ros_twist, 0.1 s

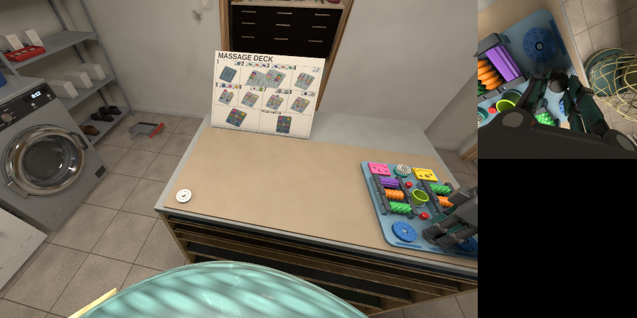R 492 -377 63, 1 0 -100, -84 54 -1, 33. Camera 125 26 541, 65 23 -73, 34 -94 0

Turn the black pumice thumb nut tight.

twist: {linear: {x: -0.002, y: -0.006, z: -0.002}, angular: {x: -0.08, y: -0.02, z: 1.94}}
gripper: {position: 0.033}
